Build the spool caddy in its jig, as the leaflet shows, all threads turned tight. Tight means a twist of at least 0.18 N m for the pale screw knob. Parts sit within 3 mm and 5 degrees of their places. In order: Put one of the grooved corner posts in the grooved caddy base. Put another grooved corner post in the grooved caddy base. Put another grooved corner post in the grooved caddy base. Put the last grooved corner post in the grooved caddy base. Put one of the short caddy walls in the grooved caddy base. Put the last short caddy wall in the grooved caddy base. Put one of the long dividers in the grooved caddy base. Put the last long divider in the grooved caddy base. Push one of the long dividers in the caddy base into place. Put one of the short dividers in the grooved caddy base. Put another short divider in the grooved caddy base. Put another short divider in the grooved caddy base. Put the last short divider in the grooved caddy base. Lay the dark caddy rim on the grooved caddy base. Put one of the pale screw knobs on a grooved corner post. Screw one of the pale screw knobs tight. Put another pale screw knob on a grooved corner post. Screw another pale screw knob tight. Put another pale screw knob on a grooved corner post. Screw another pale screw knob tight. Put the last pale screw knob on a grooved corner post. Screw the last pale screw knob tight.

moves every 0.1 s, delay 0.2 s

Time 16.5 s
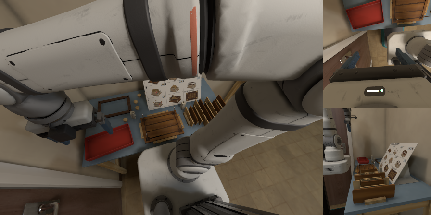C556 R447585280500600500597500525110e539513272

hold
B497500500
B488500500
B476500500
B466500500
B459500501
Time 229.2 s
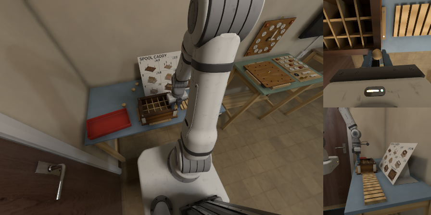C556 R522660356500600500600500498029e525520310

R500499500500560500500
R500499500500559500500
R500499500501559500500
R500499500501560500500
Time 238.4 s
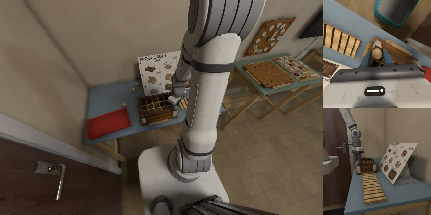C556 R522659356500600500450500413036e525520310

R500500500500441500500
R500500500500441500500
R500500499500441500500
R500499500500442500500
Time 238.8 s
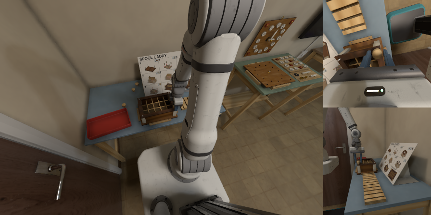C556 R522659356500600500539500408036e525520310

R500500500500442500500
R500500500499441500500
R500500500499441500500
R500499500500441500500
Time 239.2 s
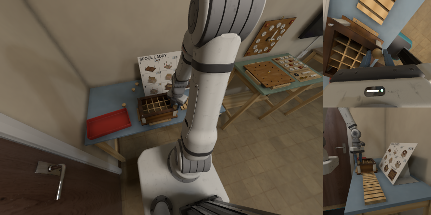C556 R522659356500600500590500456036e525520310

R500500500500441500500
R500500499500441500500
R500500500500441500500
R500500500500442500500
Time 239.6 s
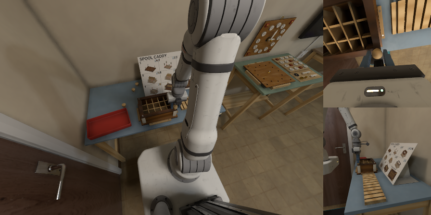C556 R522659356500600499593500536036e525520310

R500500500500442500500
R500500500500441500500
R500499500500441500500
R500499500500441500500
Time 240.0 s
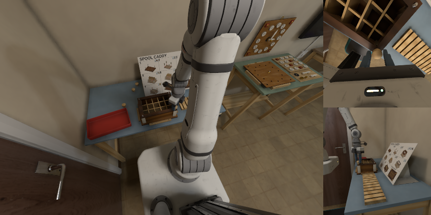C556 R522659356500600499538500593036e525520310

R500500500500441500500
R500500500500441500500
R500500500500442500500
R500500500500442500500
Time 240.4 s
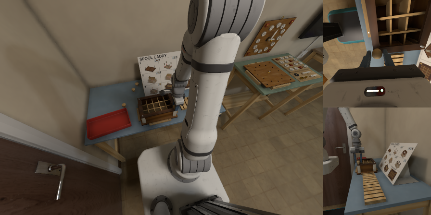C556 R522659356500600499458501591036e525520310

R500500500500441500500
R500500500500444500488
R500500500500462500500
R500500500500486500500
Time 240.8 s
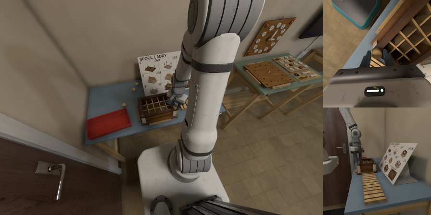C556 R522659356500600500403501525031e525520310

R500500500500518500500
R500500500500543500500
R500500500500557500494
R500499500500560500500
